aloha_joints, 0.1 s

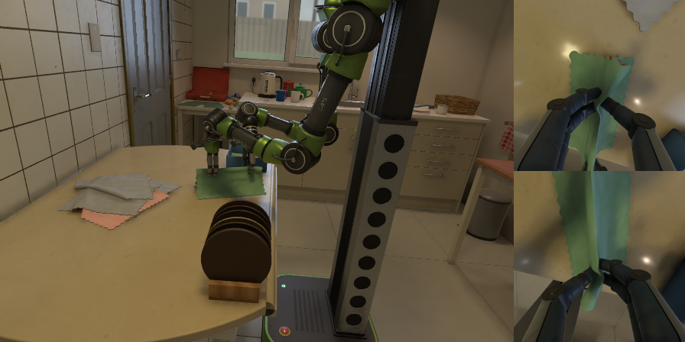R joints -8 -11 119 42 -112 90, 355 -115 866, 0 0 -100, 38 -92 1, 0, tips 0 -9 146, 12 5 147, -12 5 147. L joints -28 11 94 26 -73 140, 503 -56 865, 0 -1 -100, 38 -93 1, 0, tips 0 8 146, 12 -6 147, -12 -6 147. Torso joints 656. Base. Camera 276 1119 1342, 3 -93 -36, -100 -6 6
[-0.488, 0.185, 1.647, 0.448, -1.282, 2.437, 0.00, 0.000, 0.008, 0.146, 0.012, -0.006, 0.147, -0.012, -0.006, 0.147, -0.138, -0.195, 2.071, 0.733, -1.962, 1.577, 0.00, 0.000, -0.009, 0.146, 0.012, 0.005, 0.147, -0.012, 0.005, 0.147, 0.656, 0.000, 0.000, 0.000]

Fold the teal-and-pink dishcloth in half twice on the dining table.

[-0.449, 0.153, 1.777, 0.456, -1.391, 2.449, 0.00, 0.000, -0.017, 0.131, 0.012, 0.013, 0.137, -0.012, 0.015, 0.137, -0.219, -0.188, 2.153, 0.758, -1.983, 1.705, 0.00, 0.000, 0.016, 0.131, 0.012, -0.013, 0.137, -0.012, -0.015, 0.136, 0.656, 0.000, 0.000, 0.000]
